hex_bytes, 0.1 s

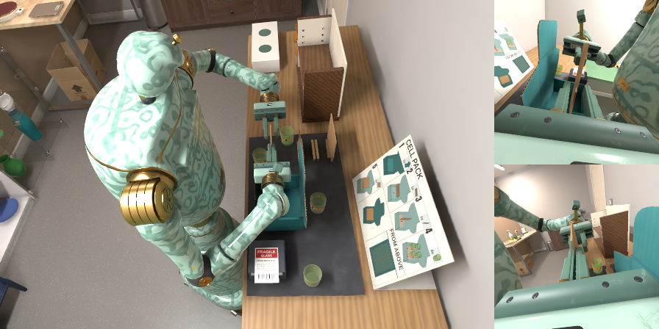R -23 869 675, 2 0 100, 100 1 -2, 2. L -22 894 754, -1 20 -98, -100 0 1, 24. Base. Camera 1158, -10 81 58, 99 12 0

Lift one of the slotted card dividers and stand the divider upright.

7FA7E67AF84D7B47BAFFD7DB7DE77B8027AA808C7A800800800
